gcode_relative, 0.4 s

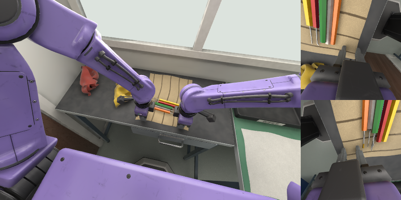R 357 -76 817, 0 0 -100, 100 -1 0, 31. L 359 95 817, 0 0 -100, -100 1 0, 31. Base. Head 12 58. Camera 118 14 1358, 52 11 -85, 21 -98 0

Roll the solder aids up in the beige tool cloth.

T1 G91 G1 X8.5 Y-11.0 Z3.1 A-0.1 B0.1 C0.0 S56.0
T2 G91 G1 X9.4 Y7.4 Z3.0 A0.0 B0.0 C0.0 S56.0
